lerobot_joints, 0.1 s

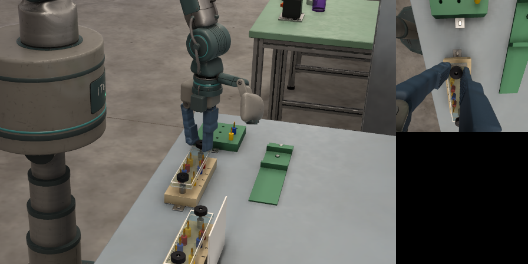R joints 30 46 109 0 24 87, 480 -256 69, 0 -1 -100, 90 -44 1, 25. Torso joints 313. Camera 601 -1638 752, -9 90 -43, 99 11 3
{"j1.pos": 29.6, "j2.pos": 46.1, "j3.pos": 109.2, "j4.pos": -0.4, "j5.pos": 24.2, "j6.pos": 87.1, "grip.pos": 28, "t1.pos": 313.3}

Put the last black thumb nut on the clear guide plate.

{"j1.pos": 30.1, "j2.pos": 46.1, "j3.pos": 109.4, "j4.pos": -0.7, "j5.pos": 24.0, "j6.pos": 112.9, "grip.pos": 22, "t1.pos": 313.2}
